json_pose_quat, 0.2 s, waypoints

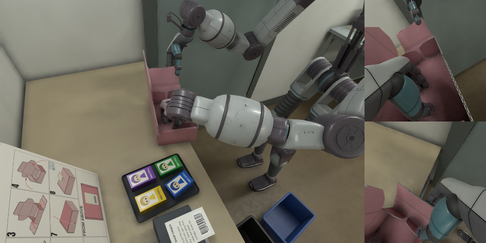R 668 -188 921, 19 65 -74, 16 -76 -63, 48, tips 21 24 153, 30 93 155, 6 92 154. L 735 30 823, 1 -1 -100, -14 99 -1, 39, tips 22 -28 153, 30 -88 155, 6 -88 155. Base. Camera 892 565 1474, -24 -62 -75, -96 28 7
{"right": {"position": [0.668, -0.188, 0.921], "rotation": [0.344, -0.931, -0.042, -0.115], "gripper": 0.048, "thumb": [0.021, 0.024, 0.153], "index": [0.030, 0.093, 0.155], "middle": [0.006, 0.092, 0.154]}, "left": {"position": [0.735, 0.030, 0.823], "rotation": [0.005, -0.071, 0.997, -0.005], "gripper": 0.039, "thumb": [0.022, -0.028, 0.153], "index": [0.030, -0.088, 0.155], "middle": [0.006, -0.088, 0.155]}, "base": [0.000, 0.000, 0.000]}

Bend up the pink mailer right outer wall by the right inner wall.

{"right": {"position": [0.671, -0.160, 0.942], "rotation": [0.361, -0.924, -0.047, -0.113], "index": [0.030, 0.092, 0.154], "middle": [0.006, 0.093, 0.154]}, "left": {"position": [0.734, 0.031, 0.813], "rotation": [0.004, -0.071, 0.997, -0.008], "gripper": 0.040, "thumb": [0.021, -0.028, 0.154], "index": [0.030, -0.089, 0.155], "middle": [0.006, -0.088, 0.154]}}
